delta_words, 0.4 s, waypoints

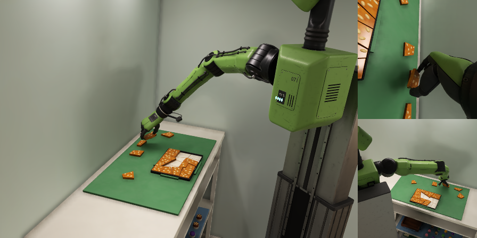R -104 698 1563, -17 87 47, -81 15 -57, 35, tips 13 11 124, 15 78 126, 6 44 67, -10 41 59. Base. Camera 1618, 3 36 93, 100 -7 0

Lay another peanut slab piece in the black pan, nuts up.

R right 50 near 35 tipaway 9 cw 26 tipleft 4 close 15t501506500i500495500m500499501r500500501 B500500500
